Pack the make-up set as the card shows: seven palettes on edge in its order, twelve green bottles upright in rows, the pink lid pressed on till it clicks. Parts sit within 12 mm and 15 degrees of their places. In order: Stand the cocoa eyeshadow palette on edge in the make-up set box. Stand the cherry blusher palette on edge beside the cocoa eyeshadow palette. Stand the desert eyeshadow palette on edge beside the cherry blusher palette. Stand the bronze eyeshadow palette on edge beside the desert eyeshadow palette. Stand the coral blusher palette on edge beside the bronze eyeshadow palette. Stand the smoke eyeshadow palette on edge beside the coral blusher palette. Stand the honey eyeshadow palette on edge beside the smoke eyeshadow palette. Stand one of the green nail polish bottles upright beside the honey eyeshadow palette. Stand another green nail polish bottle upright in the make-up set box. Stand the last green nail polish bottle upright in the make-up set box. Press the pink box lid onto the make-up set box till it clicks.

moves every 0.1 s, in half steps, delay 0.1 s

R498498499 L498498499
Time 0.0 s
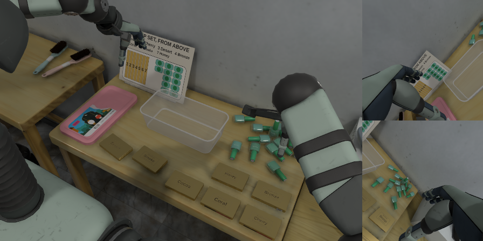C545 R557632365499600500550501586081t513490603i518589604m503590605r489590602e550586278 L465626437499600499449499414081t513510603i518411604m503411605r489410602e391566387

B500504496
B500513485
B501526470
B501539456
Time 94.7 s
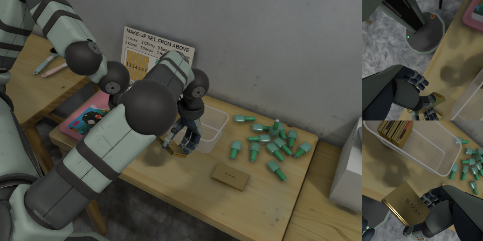C545 R494665387445571457556570544055t512501604i517569605m503569605r490569603e486584337 L474653391551570550543429556022t513478604i517443606m503443606r489443603e418568420

L524512461516530501500
L513506477510518501500
hold
L498498501
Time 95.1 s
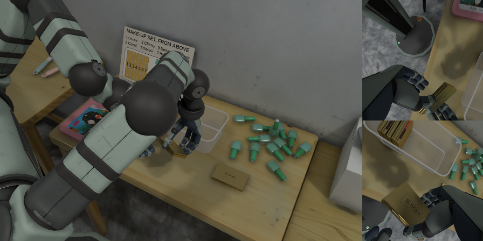C545 R494665387445572457556570544055t512501604i517569605m503569605r490569603e486584337 L479655385559566547552425540022t513478604i517443606m503443606r489443603e424569409

hold
L499500502
L508508507498502499500
L518516516498504501500
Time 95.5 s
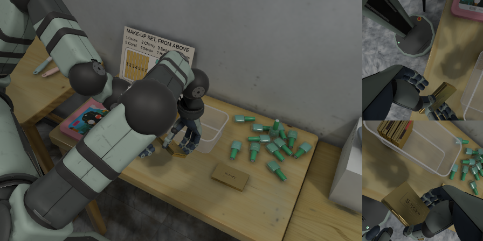C545 R494665387445571457556570544055t512501604i517569605m503569605r490569603e486584337 L479655385559566546552425541022t513478604i517443606m503443606r489443603e424569409

L518520516
L515518513
L512516510
Rt500518500i500491499m501495500r499498499 L508514509
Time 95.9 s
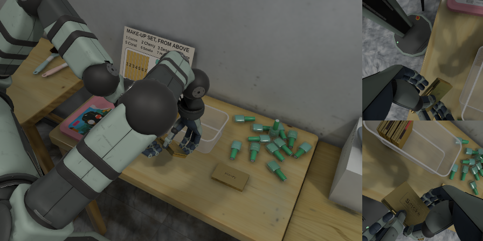C545 R494665387445571457556570544055t512501604i517569605m503569605r490569603e486584337 L483659388559567545553426541022t513478604i517443606m503443606r489443603e426572410

L503508505
hold
L498500499
Rt500521499i500489499m500494499
Rt500523499i500488499m500493499 L498498499t500498500i500503500m500503500r500503499
Lt500495500i500506500m500506500r500506499
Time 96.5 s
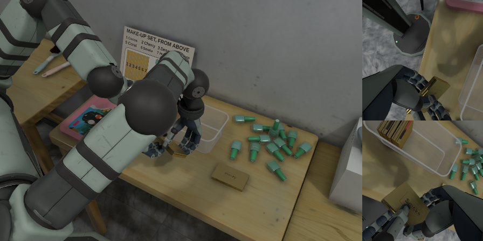C545 R494665387445571457556570544055t512502604i517569605m504569606r489570602e486584337 L485661389560567545553425541022t513478604i517443606m503443606r489443603e428573410

Li500506500r500506500
Lt499496500i500506500m500506500r500505500
Lt499496500i500505500m500506500r500505500
Lt500496500
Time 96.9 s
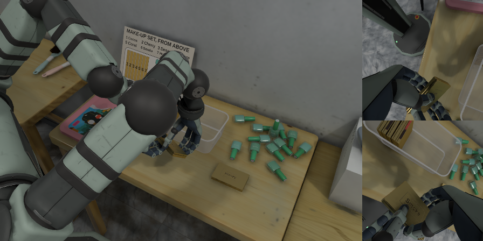C545 R494665387445571457556570544055t512502604i518569605m504569606r489570602e486584337 L485661389560567545553426541012t513474604i517449606m503449606r489449602e428573410

Lt501494498i500505498m500503498r500501500
Lt502480492i499512495m501506496r501503499
Lt504470485i499518492m501509495r501505498
Lt503473487i499517493
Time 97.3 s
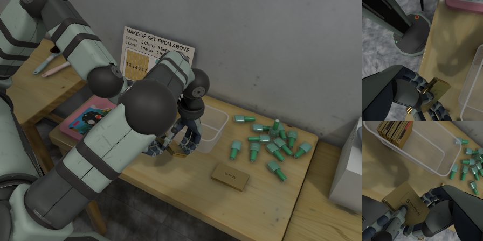C545 R494665387445571457556570544055t512502604i518569606m504569606r489570602e486584337 L484661389560567545553426540007t513471604i517452605m504451605r489451602e428573410

Lt504472486i500519491m500510495
hold
Lt503474488i501518492m500510496
Rt500517500i500490499m500495499 Lt503476489i502517493m501509496
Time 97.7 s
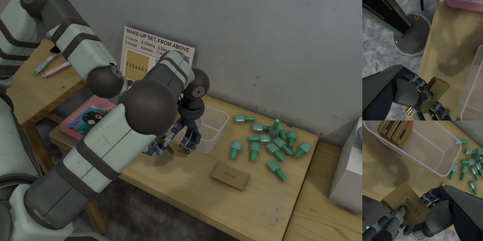C545 R494665387445571457556570544055t512502604i518569606m504569606r489570602e486583337 L484661389559567545553426540006t513471604i515452605m503451605r489452602e428573410

R498500499t500506500i500497500m500498500r500499500 Lt502477490i500515494m501508497
Rt500499500i500501500m500501500r500501500 Lt502478491i495512495m501507497r500503499
R498498499 Lt502480492i494510496m500505498
Ri500501500m500501500r500502500 Lt502481493i497510496
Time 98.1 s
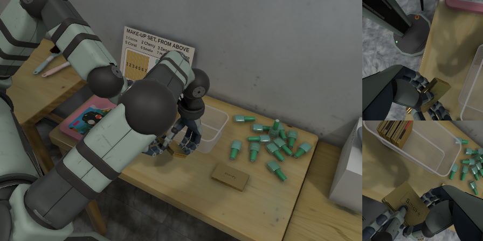C545 R494665387445571457556570544058t512500604i518570606m504570606r489570602e486584337 L485661389560567545553426540007t513472604i520453606m504452606r489452602e428573410

Rt499500500i500501500m500501500 Lt502482494
Rt500498500i500503500m500503500r500503500 Lt502483494
Rt500494500i500509500m500508500r500508500
Rt501493500i500510500m500510500r500510500
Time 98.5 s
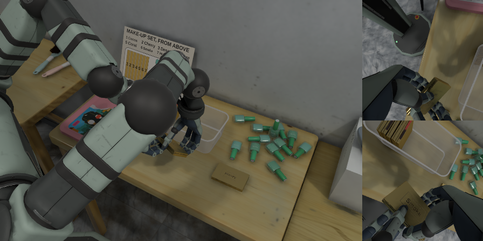C545 R494665387445571457556570544062t512498604i518573606m504573606r489573602e486584337 L485661389560567545553426541007t513472604i519452606m504452606r489452602e428573410

Rt501497500r501508500
Rt500501500m500504499
R500496500t500503500
R506492500t500503500
